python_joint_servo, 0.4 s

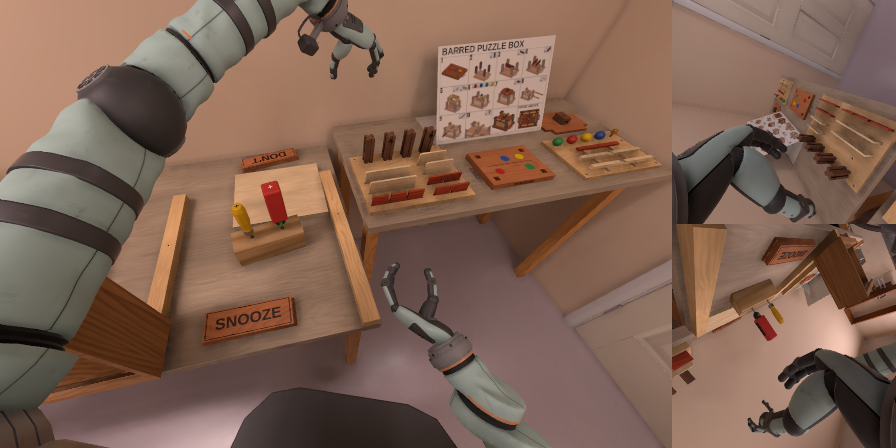R joints -11 27 -35 134 -29 -7 -53, 371 -84 957, 98 -1 19, 1 100 1, 42, tips 13 12 104, 17 67 105, 3 67 105. L joints 100 31 -53 45 107 -78 -24, 700 56 1148, 40 14 -91, -32 95 1, 64, tips 13 -1 105, 18 -77 105, 4 -77 105. Torso joints 249. Base. Head 8 44. Camera 135 10 1369, 62 10 -78, 13 -99 -2
right.servo_j([-0.191, 0.471, -0.604, 2.347, -0.498, -0.128, -0.926])
right.gripper.move(0.042)
right.move_thumb(0.013, 0.012, 0.104)
right.move_index(0.017, 0.067, 0.105)
right.move_middle(0.003, 0.067, 0.105)
left.servo_j([1.742, 0.534, -0.933, 0.785, 1.872, -1.355, -0.413])
left.gripper.move(0.064)
left.move_thumb(0.013, -0.001, 0.105)
left.move_index(0.018, -0.077, 0.105)
left.move_middle(0.004, -0.077, 0.105)
torso.move(0.249)
base.move(0.000, 0.000, 0.000)
head.move(0.136, 0.775)

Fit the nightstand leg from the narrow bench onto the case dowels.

right.gripper.move(0.043)
right.move_middle(0.004, 0.067, 0.105)
left.servo_j([1.662, 0.604, -0.970, 1.006, 1.842, -1.378, -0.321])
left.move_index(0.018, -0.078, 0.105)
left.move_middle(0.004, -0.078, 0.105)
head.move(0.137, 0.774)
